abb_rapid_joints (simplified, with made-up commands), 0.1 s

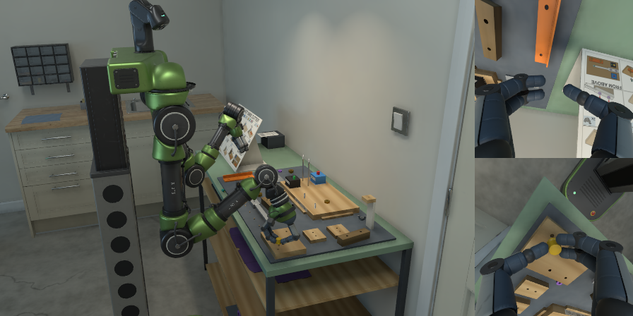R joints 2 -9 136 -22 -100 -147, 387 -263 54, -9 8 -99, -71 70 12, 11, tips 0 -15 129, 12 11 131, -12 14 131. L joints 25 11 127 -34 -108 -121, 463 448 138, 27 2 -96, -14 99 -2, 25, tips 0 22 130, 12 -20 130, -12 -20 131. Torso joints 585. Base. Camera -30 -1375 778, 24 91 -34, 96 -26 -3
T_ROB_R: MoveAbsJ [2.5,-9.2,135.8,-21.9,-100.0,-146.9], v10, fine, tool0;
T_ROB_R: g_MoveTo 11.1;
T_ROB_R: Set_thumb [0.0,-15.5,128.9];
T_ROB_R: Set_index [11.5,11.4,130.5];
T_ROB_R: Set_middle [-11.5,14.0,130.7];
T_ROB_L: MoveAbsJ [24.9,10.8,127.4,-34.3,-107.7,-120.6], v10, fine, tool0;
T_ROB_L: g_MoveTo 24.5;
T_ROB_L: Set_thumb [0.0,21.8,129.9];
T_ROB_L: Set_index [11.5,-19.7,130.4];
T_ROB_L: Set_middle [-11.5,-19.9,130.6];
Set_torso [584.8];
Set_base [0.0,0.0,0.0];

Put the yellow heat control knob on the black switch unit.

T_ROB_R: MoveAbsJ [-1.3,-2.6,129.9,-22.6,-101.1,-146.2], v300, fine, tool0;
T_ROB_R: g_MoveTo 0.0;
T_ROB_R: Set_thumb [0.0,-11.9,127.1];
T_ROB_R: Set_index [11.5,9.0,129.1];
T_ROB_R: Set_middle [-11.5,10.7,129.0];
T_ROB_L: MoveAbsJ [24.8,10.8,127.3,-34.3,-107.7,-120.6], v10, fine, tool0;
T_ROB_L: g_MoveTo 24.9;
T_ROB_L: Set_thumb [0.0,22.0,129.7];
T_ROB_L: Set_index [11.5,-20.2,130.6];
T_ROB_L: Set_middle [-11.5,-19.8,130.6];
Set_base [0.2,0.1,0.0];
